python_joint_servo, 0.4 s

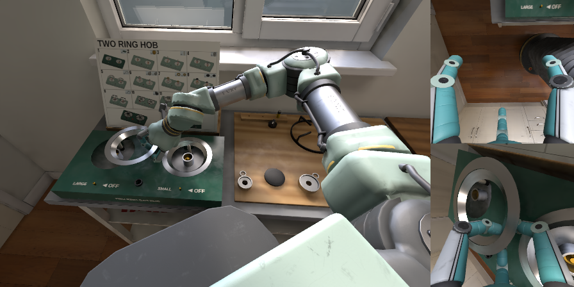R joints 91 32 -105 112 -131 50 26, 531 -7 89, 36 50 -79, -48 -63 -61, 0, tips 0 -8 131, 5 3 130, -6 3 130. L joints 125 64 -104 106 -117 129 -93, 420 372 284, 0 0 -100, 0 -100 0, 142, tips 0 82 147, 71 -41 147, -71 -41 147. Torso joints 307. Base. Head -25 49. Camera 97 -30 560, 59 -29 -75, -43 -90 0
right.servo_j([1.582, 0.562, -1.835, 1.946, -2.292, 0.876, 0.450])
right.gripper.move(0.000)
right.move_thumb(0.000, -0.008, 0.131)
right.move_index(0.005, 0.003, 0.130)
right.move_middle(-0.006, 0.003, 0.130)
left.servo_j([2.178, 1.113, -1.809, 1.855, -2.037, 2.247, -1.628])
left.gripper.move(0.142)
left.move_thumb(0.000, 0.082, 0.147)
left.move_index(0.071, -0.041, 0.147)
left.move_middle(-0.071, -0.041, 0.147)
torso.move(0.307)
base.move(0.000, 0.000, 0.000)
head.move(-0.443, 0.849)

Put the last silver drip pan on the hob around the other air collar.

right.servo_j([1.584, 0.576, -1.834, 1.961, -2.297, 0.874, 0.453])
right.gripper.move(0.012)
right.move_thumb(0.000, 0.008, 0.118)
right.move_index(-0.015, -0.009, 0.108)
right.move_middle(0.015, -0.008, 0.109)
left.servo_j([2.183, 1.110, -1.803, 1.869, -2.035, 2.253, -1.614])
base.move(0.039, 0.068, 0.000)
